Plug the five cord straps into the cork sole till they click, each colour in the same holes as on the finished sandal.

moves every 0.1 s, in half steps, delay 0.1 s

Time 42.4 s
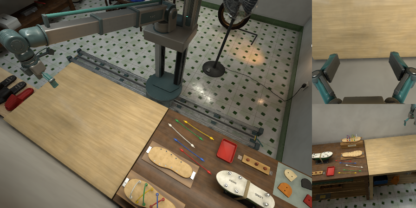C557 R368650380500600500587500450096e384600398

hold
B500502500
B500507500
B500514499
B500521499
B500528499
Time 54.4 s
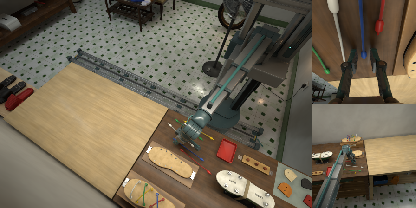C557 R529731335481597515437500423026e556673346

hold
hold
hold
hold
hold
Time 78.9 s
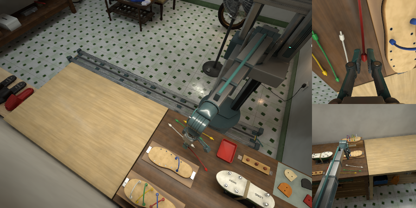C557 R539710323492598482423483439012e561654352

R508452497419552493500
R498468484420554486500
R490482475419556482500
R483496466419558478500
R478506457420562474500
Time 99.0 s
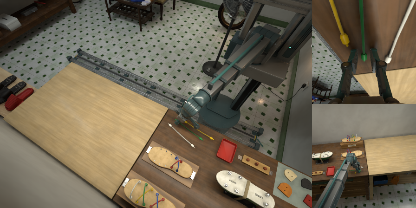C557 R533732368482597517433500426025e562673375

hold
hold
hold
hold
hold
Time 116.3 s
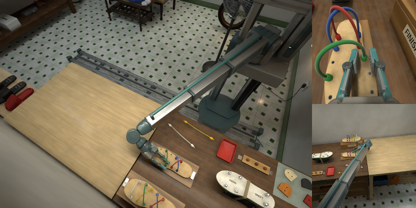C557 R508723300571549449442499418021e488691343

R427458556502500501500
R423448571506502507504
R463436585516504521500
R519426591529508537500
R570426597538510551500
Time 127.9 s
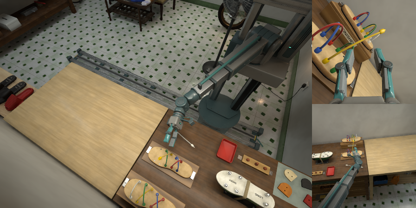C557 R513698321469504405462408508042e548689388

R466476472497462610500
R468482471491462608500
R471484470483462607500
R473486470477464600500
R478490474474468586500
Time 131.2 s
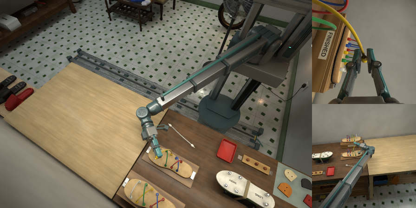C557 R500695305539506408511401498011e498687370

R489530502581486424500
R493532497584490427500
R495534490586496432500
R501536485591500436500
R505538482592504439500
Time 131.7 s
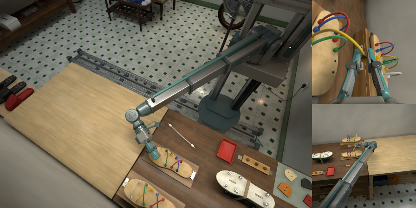C557 R498702305557531424463427442011e486681360

R511544483592506443500
R516554485588508450500
R519560490577508461500
R515554493552506475500
R508542497
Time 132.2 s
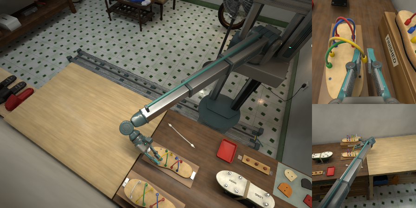C557 R501713302569549447443493418011e482682345

R503524499
hold
R500502500
hold
hold
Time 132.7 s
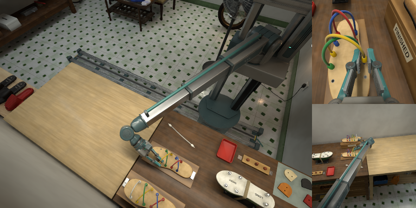C557 R501717302570550450442500418011e482685344

R499506502497500497500
R499514502496500494500
R499518502
R499520502
R500522500
R500526500
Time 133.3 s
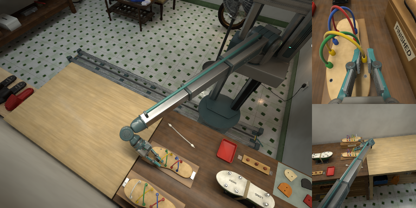C557 R501720302572547449442500418011e481689345

R498534499
R498542499
R498542499502500501500
hold
hold
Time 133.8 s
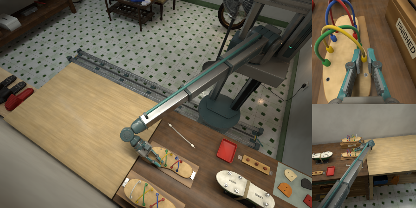C557 R501723302573545448442499418012e480693345

R499514497
R501500498
R501498498
hold
R498496499
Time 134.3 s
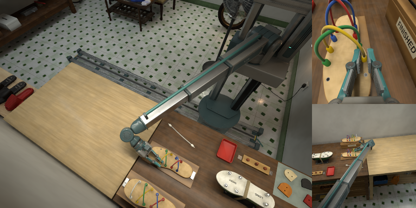C557 R501723302572547449442500418011e481692345

hold
hold
R498498499500500500510
R498500499
hold
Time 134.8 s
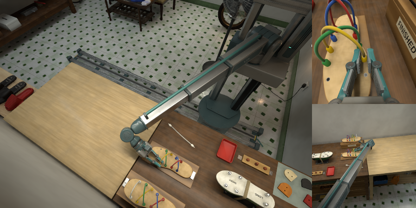C557 R501723302572547449442500418017e481692344

R497500503
R482490514
R463476529501500503504
R455464551510502512500
R462460567524504526500
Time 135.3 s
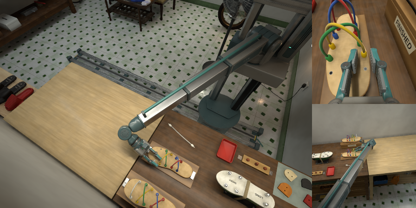C557 R496720306571549450442500418025e477688348

R490466577539506543500
R517474579550508553500
R538484579556508562500
R548488582556508566500
R554490589555506568500
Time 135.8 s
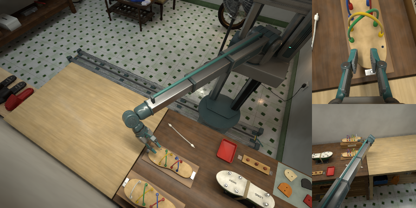C557 R499714323543585470437505423025e495664353

R559496597555506570500
R566504609555508570500
R572512620552508567500
R580522627544510558500
R579534624537510544500
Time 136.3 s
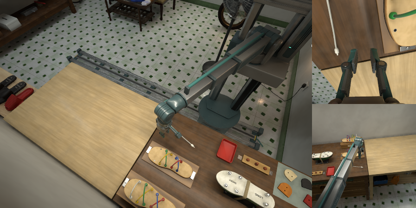C557 R513715346496600506431501428025e535658359

R564544597523510528500
R540548563514506514500
R518534526
R507520509
hold
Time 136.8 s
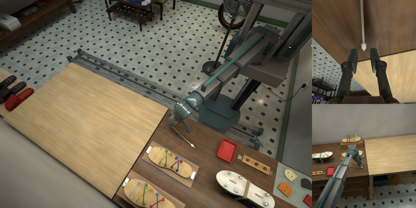C557 R522723359484597517427500431025e550666366

hold
hold
R498518499500502500500
R498534499
R498546499
R499544497
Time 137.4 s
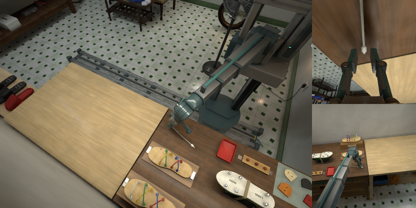C557 R522728359484597518427500432025e550670366

R500530500
R500518500499500502474
hold
R500504500500500500500
hold
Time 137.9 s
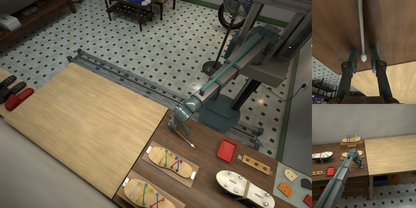C557 R522732359483597518427500432025e550674366

hold
hold
hold
hold
R500500500
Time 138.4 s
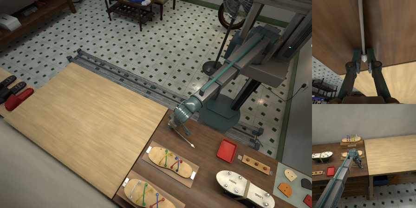C557 R522732359484597518427500432012e550674366

hold
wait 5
R500494500
R500484500
R500470500493500495500
R498454499487500489500
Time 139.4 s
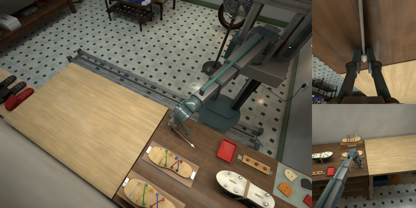C557 R522730359484597517427500432012e549672366

R494430489475502482500
R485408473463504479500
R474406445448510480500
R463416424434518483500
R459438416426526480500
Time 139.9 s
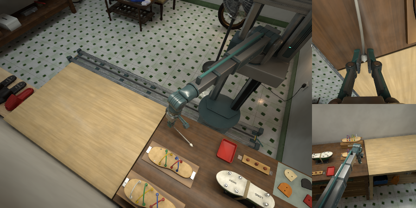C557 R518713352497599488423490437012e540656374

R460454420421532476500
R463470428421534472500
R465480435422538470500
R465492440424540464500
R468500445425542461500
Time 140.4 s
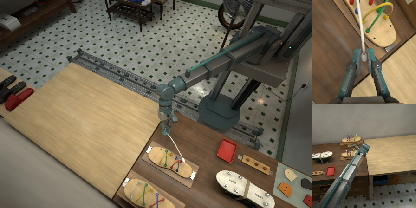C557 R510706336505577436407480468012e529661385

R467512447427544457500
R470524450433544457500
R477542455451532466500
R486556463471520480500
R495556473488508491500
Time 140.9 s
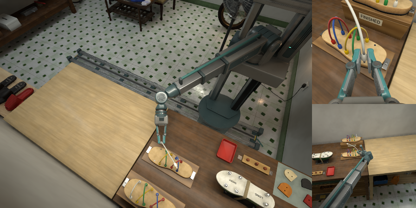C557 R504711326500542409400499499012e526683389

R501546481
R502526490
hold
hold
R500502500
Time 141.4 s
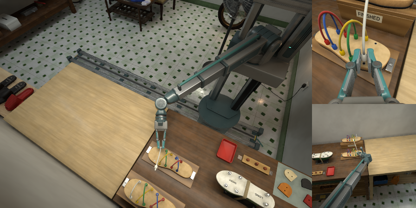C557 R504717323499540408400500501012e526689387

hold
hold
hold
hold
hold
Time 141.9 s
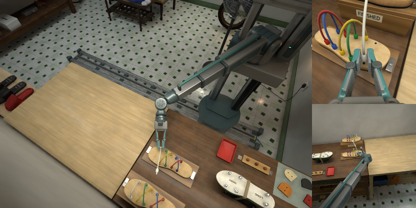C557 R504717323499540408400500501012e526689387

hold
hold
hold
R501502503489500500500
R500506504478500500500
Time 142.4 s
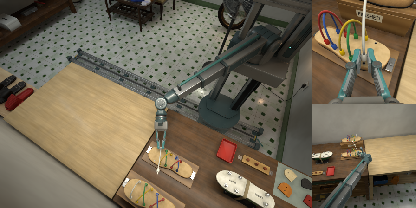C557 R504717323499539408400500501012e526689387

R502510505470500499500
R500512504472500500500
R501512503481500499500
R499510502
R500510500
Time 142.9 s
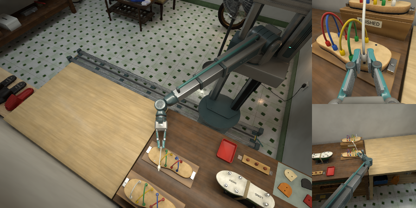C557 R504720324499523403400500501012e526699391

R500512500
R500518500
R500524500
R500530500
R500534500
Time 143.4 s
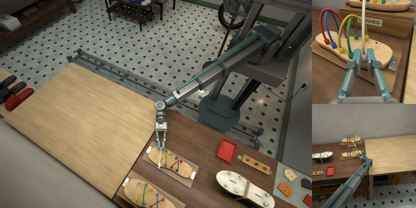C557 R504722324499522402400500501012e526702391

R498534499
hold
hold
hold
hold
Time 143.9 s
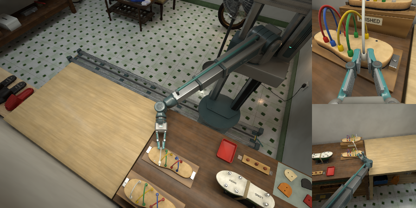C557 R504724324499520402400500501012e526704391

hold
hold
R500508500510500502500
R500498500513500501500
R500496500
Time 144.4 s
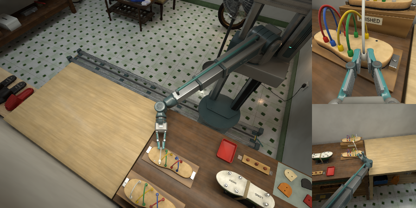C557 R504724324499523403400500501011e526703391

hold
R499496502
hold
hold
hold
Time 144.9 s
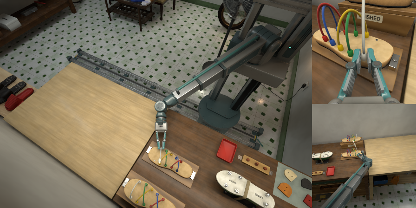C557 R504724324499526403400500501011e526701390

hold
hold
hold
hold
hold
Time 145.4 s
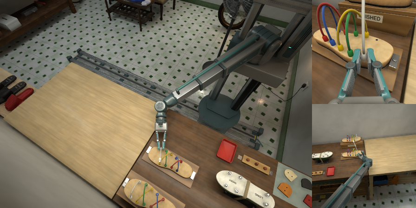C557 R504724324499526403400500501011e526701390

R499498502500500500510
R499500502500500500506
hold
R501502503
R500492522499500502500
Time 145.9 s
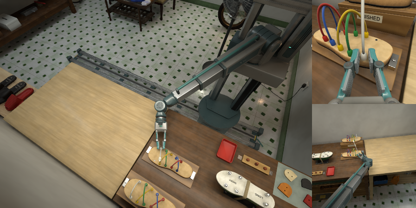C557 R504723324499526403400500501018e526701390

R498480544499498508524
R488462553496488539500
R480446546494476573500
R474440524489466601500
R473440509485460612500
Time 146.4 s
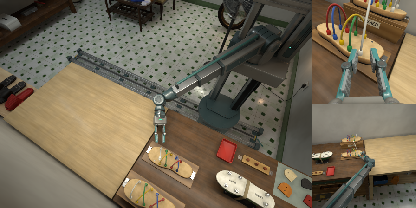C557 R502715333501523403406466491037e523695398

R474444494479456612500
R478446485475454610500
R479450477468452606500
R484452470463450603500
R486456463456450599500
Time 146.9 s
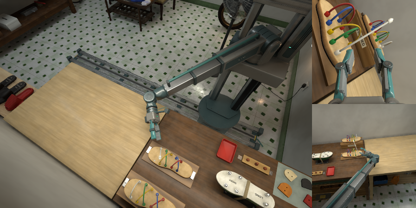C557 R497703330521512403466408481042e508691395

R490460458451450595500
R493460452445450588500
R494462448440450584500
R494464444434452578500
R497468441432452572500
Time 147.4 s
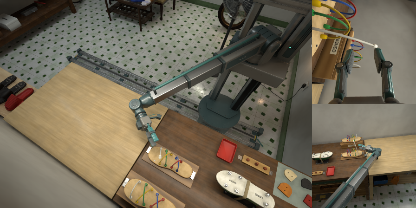C557 R495695320552498414532407521042e488691379

R497472445434456560500
R499476452443464549500
R501484470463476531500
R501492485
hold
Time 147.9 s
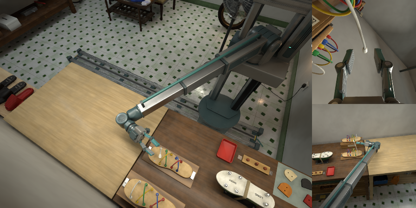C557 R495690311573491432548436560042e475691361

hold
hold
hold
hold
hold
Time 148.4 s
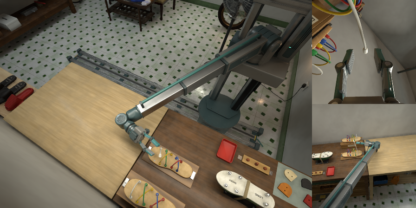C557 R495690311573491432548436560042e475691361

hold
hold
hold
hold
hold
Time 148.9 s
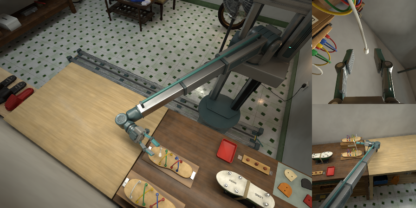C557 R495690311573491432548436560042e475691361

hold
hold
hold
hold
hold
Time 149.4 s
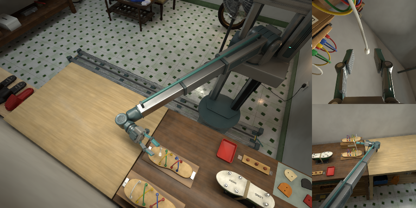C557 R495690311573491432548436560042e475691361

R515490493493500502486
R528482487488498504500
R538480478488498504500
R535486475
R525492480
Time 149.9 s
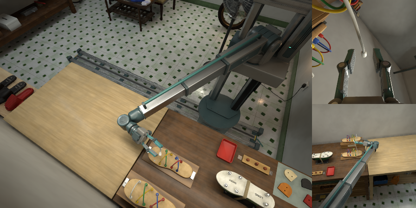C557 R500688308573488433549441564028e480690358

R516496487498500499472
hold
hold
hold
hold
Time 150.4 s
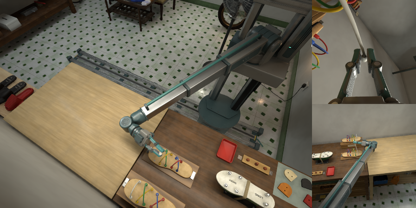C557 R502687306573487433549441565012e482690357

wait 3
R500502500503500499500
R496506500518500492500
R492514499537498482500
R485522501564498467500
R483530500585496456500
